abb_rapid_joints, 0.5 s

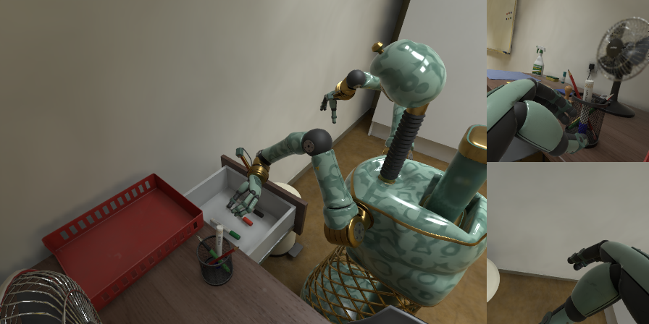R joints 158 45 68 107 103 105 -94, 349 -217 303, 0 0 -100, 80 -59 0, 81, tips 13 -10 103, 18 89 104, 3 90 105. L joints 148 -13 1 103 125 98 19, 328 326 259, 19 89 -40, 89 -33 -31, 24, tips 13 -21 105, 18 -57 105, 3 -58 105. Torso joints 393. Camera -29 650 819, 53 -55 -64, -74 -68 -3
T_ROB_R: MoveAbsJ [157.7,45.0,68.0,106.8,103.2,105.1,-94.5], vmax, fine, tool0;
T_ROB_R: g_MoveTo 80.6;
T_ROB_R: Set_thumb [12.6,-10.3,103.3];
T_ROB_R: Set_index [17.8,89.0,104.3];
T_ROB_R: Set_middle [3.4,89.6,105.3];
T_ROB_L: MoveAbsJ [148.0,-13.3,1.3,103.0,125.4,98.4,18.5], vmax, fine, tool0;
T_ROB_L: g_MoveTo 23.8;
T_ROB_L: Set_thumb [12.6,-21.0,104.8];
T_ROB_L: Set_index [18.1,-57.4,105.3];
T_ROB_L: Set_middle [3.3,-57.5,105.1];
Set_torso [393.5];

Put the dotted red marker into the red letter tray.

T_ROB_R: MoveAbsJ [157.7,44.9,68.1,106.7,103.3,105.1,-94.5], vmax, fine, tool0;
T_ROB_L: MoveAbsJ [147.7,-9.6,12.8,101.8,123.4,95.4,7.4], vmax, fine, tool0;
T_ROB_L: g_MoveTo 24.0;
T_ROB_L: Set_thumb [12.3,-20.9,104.8];
T_ROB_L: Set_middle [3.3,-57.6,105.0];
